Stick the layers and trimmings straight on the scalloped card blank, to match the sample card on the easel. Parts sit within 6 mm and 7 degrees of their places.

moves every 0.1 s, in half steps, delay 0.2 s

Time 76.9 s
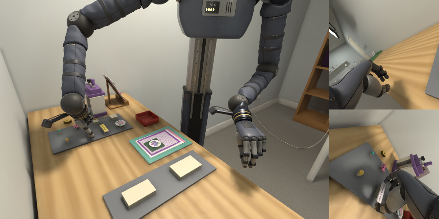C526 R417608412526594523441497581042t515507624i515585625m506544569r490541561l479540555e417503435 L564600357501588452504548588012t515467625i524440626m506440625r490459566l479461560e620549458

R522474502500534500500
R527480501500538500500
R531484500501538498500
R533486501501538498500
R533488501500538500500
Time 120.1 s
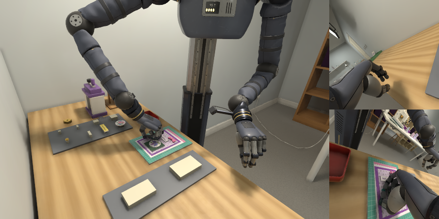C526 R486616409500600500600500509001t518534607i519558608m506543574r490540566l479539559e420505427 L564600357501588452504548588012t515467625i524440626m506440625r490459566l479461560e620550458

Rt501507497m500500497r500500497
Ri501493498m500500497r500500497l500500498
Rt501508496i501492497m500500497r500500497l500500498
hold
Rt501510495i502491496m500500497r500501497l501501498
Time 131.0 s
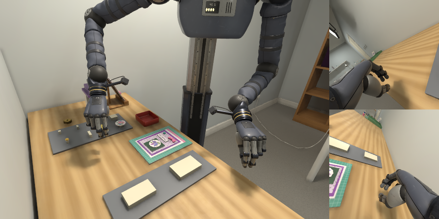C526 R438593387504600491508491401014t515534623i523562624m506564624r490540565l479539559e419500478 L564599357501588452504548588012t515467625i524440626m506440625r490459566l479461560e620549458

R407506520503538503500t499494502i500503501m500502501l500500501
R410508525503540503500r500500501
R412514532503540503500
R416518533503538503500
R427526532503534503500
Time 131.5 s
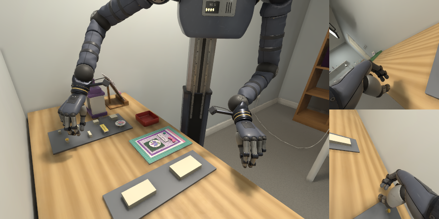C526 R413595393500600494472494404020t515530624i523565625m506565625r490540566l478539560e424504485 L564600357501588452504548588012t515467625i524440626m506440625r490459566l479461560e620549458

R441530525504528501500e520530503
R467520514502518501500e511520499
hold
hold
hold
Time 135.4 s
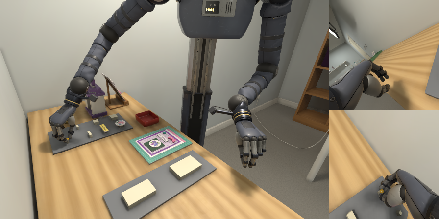C526 R399609399497600496451495413006t515535624i524557625m506554625r490541561l478540555e430514484 L564600357501588452504548588012t515467625i524440626m506440625r490459566l479461560e620549458

R510470492500484500500
R518472486500470500500
R524478480501462498500t501503499i499497499m500501500
R527484476501460498500
R528486474500462500500
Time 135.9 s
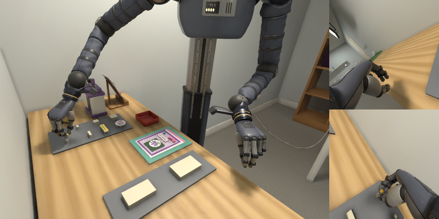C526 R401602398498600495464495407005t515535624i524557625m506553625r490541561l478540555e421502481 L564599357501588452504548588012t515467625i524440626m506440625r490459566l479461560e620549458

R532488475500462500500
R534490476500462500500t501503500m500498500
R532490475500462500500
R533492478501462498500
R532492480501462498500
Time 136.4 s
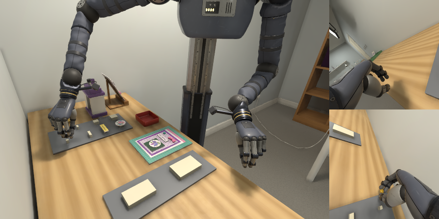C526 R410599391499600495500495400006t515535624i524557625m506554625r490541561l478540555e412489464 L564600357501588452504548588012t515467625i524440626m506440625r490459566l479461560e620549458

R532492482500462500500
R533492484500462500500
R537494487500462500500
R537496487502462501500
R539498488502462501500
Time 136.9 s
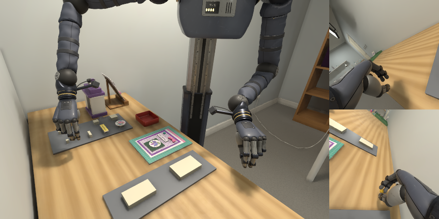C526 R418597385501600495535495406006t515534624i524557625m506554625r490541561l478540555e409484451 L564600357501588452504548588012t515467625i524440626m506440625r490459566l479461560e620549458

R539498488501462498500
R540498490501462498500
R539496492500462500500
R541498493500462500500
R541498495500462500500
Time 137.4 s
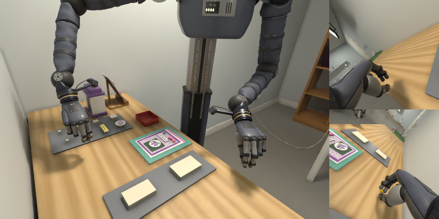C526 R429596382503600497565496424006t515534624i524557625m506554625r490541561l478540555e410486446 L564600357501588452504548588012t515467625i524440626m506440625r490459566l479461560e620549458

R540498496500462500500
R540500498500462500500
R541500501500462500500
R540500505500462500500
R540500507500462500500
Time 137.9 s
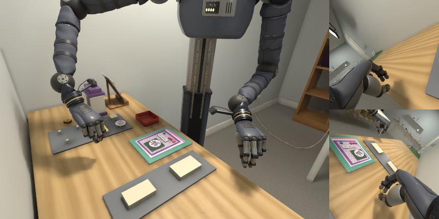C526 R439596381504600498588496452006t515534624i524557625m506554625r490541561l478540555e411491442 L564600357501588452504548588012t515467625i524440626m506440625r490459566l479461560e620549458

R540502507500462500500
R541502509502462501500
R539502511502462501500
R538502512500462500500
R537504516500462500500
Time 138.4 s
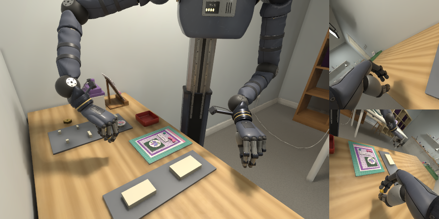C526 R450596383504600499599496486006t515534624i524557625m506554625r490541561l478540555e413495438 L564600357501588452504548588012t515467625i524440626m506440625r490459566l479461560e620549458

R537504516501462498500
R535504518500462500500
R536506520500462500500
R536506520500462500500
R534506522502464501500
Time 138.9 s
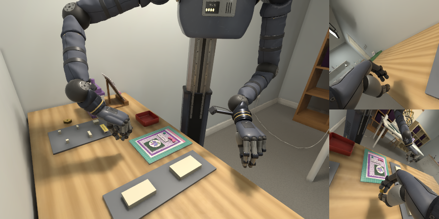C526 R460598388504600501598496522006t515534624i524557625m506554625r490541561l478540555e416499433 L564600357501588452504548588012t515467625i524440626m506440625r490459566l479461560e620549458

R531506523502464501500
R533508524500462500500
R531508525500462500500
R531508525500462500500t500504499i500498500m500500499
R530510527500462500500
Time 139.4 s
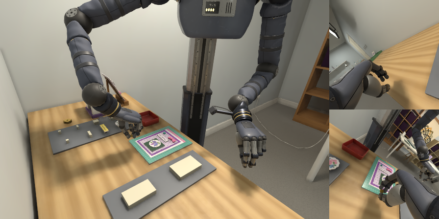C526 R469600394503600502584496554006t515534624i524557625m506554625r490541561l478540555e419504429 L564600357501588452504548588012t515467625i524440626m506440625r490459566l479461560e620549458

R528514528500462500500
R526516526502462501500
R525520523502462501500
R521522520500466500500
R511514511500478500500
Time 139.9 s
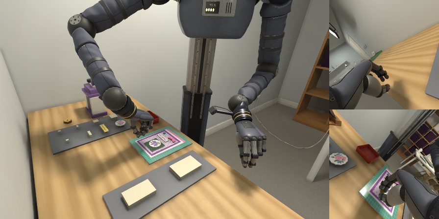C526 R476603401502600504560496580006t515535624i524557626m506555625r490541561l478540555e424510424 L564600357501588452504548588012t515467625i524440626m506440625r490459566l479461560e620549458

hold
R500500500
hold
R500502500
R500510500500498500500
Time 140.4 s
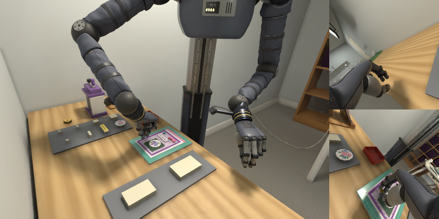C526 R478606403502600504548496587006t515535624i524557626m506555625r490541561l478540555e426512422 L564600357501588452504548588012t515467625i524440626m506440625r490459566l479461560e620549458

R500520500500496500500
R500524500
R500522500500498500500
R499512502
hold
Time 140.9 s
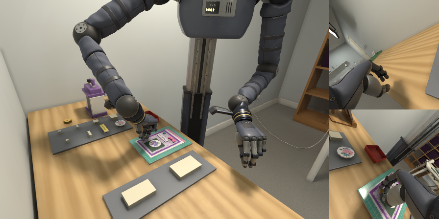C526 R478610403502600504547496588006t515535624i524557626m506555625r490541561l478540555e428514421 L564600357501588452504548588012t515467625i524440626m506440625r490459566l479461560e620549458

R500500500
hold
Rt501502499i499498499m500499500
Rt500501500i500499500
Rt500499500i500501500m500501500
Rt500498500i500502500m500503500
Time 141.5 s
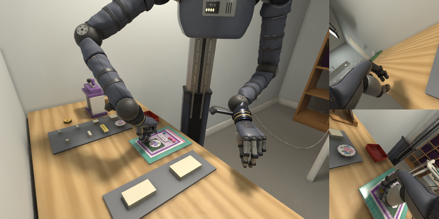C526 R478611403502600504546496589006t515535624i524557626m506555625r490541561l478540555e428515421 L564600357501588452504548588012t515467625i524440626m506440625r490459566l479461560e620549458

Rt500497500i500504500m500504500
Rt500496500i500504500m500504500
Rt500496500m500503500
Rt500497500i500502500
Rt500499500i500502500m500502500r500500501l500500501
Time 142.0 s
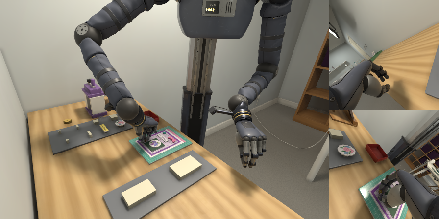C526 R478611403502600504546496589014t515531624i524561626m506559625r490541561l478540555e428515421 L564600357501588452504548588012t515467625i524440626m506440625r490459566l479461560e620549458

Rt500501500m500502500r500500502l500499502
Rm500502500r500499503l501499503
Rr500499503l501499503
Ri499499499r500500502
R501498502r500500502
R504486507502500499500l500500501
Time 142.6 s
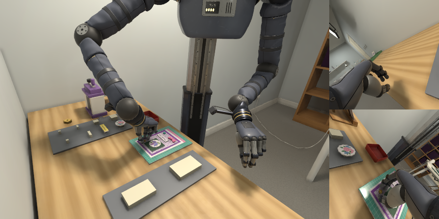C526 R478611403502600504546496589017t515531624i524563626m506563625r490540565l479539559e428515421 L564600357501588452504548588012t515467625i524440626m506440625r490459566l479461560e620549458

R505476512503500497500
R506486514505500497500
R506504516507500498500
R506516510
R501516502
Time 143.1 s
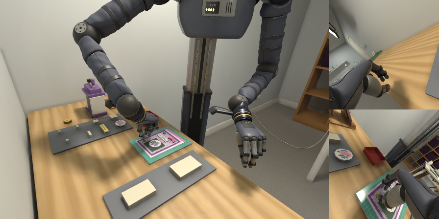C526 R480608406504600508546492588017t515530624i523562625m506563625r490540566l479539560e427514422 L564600357501588452504548588012t515467625i524440626m506440625r490459566l479461560e620549458

R500510500
hold
hold
R501490502t500494501i500506501m500506500
R501472502502500499500t500483500i500514500m500514500
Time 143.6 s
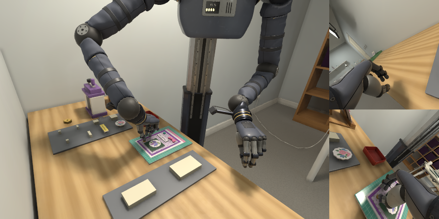C526 R480610406504600508546491588016t515531624i523562625m506563625r490540566l479539560e428515422 L564600357501588452504548588012t515467625i524440626m506440625r490459566l479461560e620549458

R499454496508500494500t500477500i500521500m500519500
R498444493515500492500i500518500m500518500
R499434487522500489500
R501424482526500488500
R501422473526500486500
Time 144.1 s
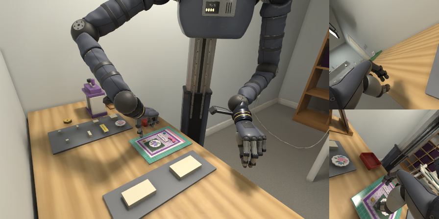C526 R480597405509598518545480587062t515508624i524586625m506585625r490540566l479539560e426511421 L564599357501588452504548588012t515467625i524440626m506440625r490459566l479461560e620549458

R500434469525500486500
R501476475522500489500
R502514486516500494500
R502520494509500496500
R501508498
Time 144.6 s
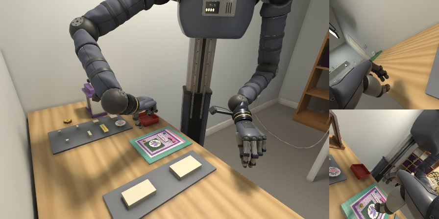C526 R480586400519591537542458581065t515507624i524586625m506587625r490540566l479539560e429511415 L564600357501588452504548588012t515467625i524440626m506440625r490459566l479461560e620549458

R500502500
hold
hold
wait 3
Lt500507500i500492500m500492500
Lt500516500i500484500m500484500
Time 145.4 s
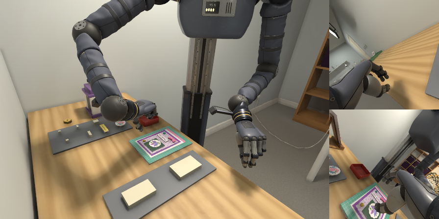C526 R480587400520590538542457580065t515507624i524586625m506587625r490540566l479539560e430512415 L564600357501588452504548588012t515467625i524440626m506440625r490459566l479461560e620549458

Lt500520500i500483500m500482500
Li500486500m500486500
hold
hold
hold
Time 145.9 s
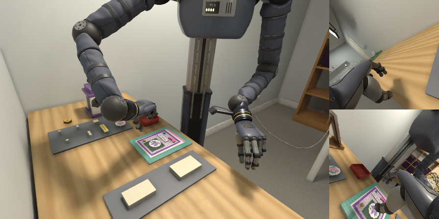C526 R480587400520590538542457580065t515507624i524586625m506587625r490540566l479539560e430512415 L564600357501588452504548588054t515488625i524419626m506419625r490459566l479461560e620549458

hold
hold
hold
hold
hold
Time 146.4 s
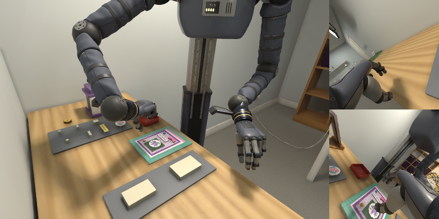C526 R480587400520590538542457580065t515507624i524586625m506587625r490540566l479539560e430512415 L564600357501588452504548588055t515488625i524418626m506418625r490459566l479461560e620549458

hold
hold
hold
hold
hold
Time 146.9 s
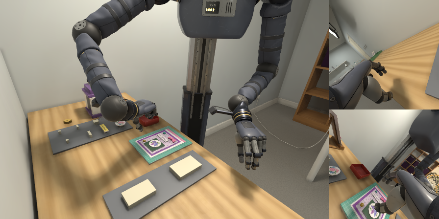C526 R480587400520590538542457580065t515507624i524586625m506587625r490540566l479539560e430512415 L564600357501588452504548588055t515488625i524418626m506418625r490459566l479461560e620549458

done
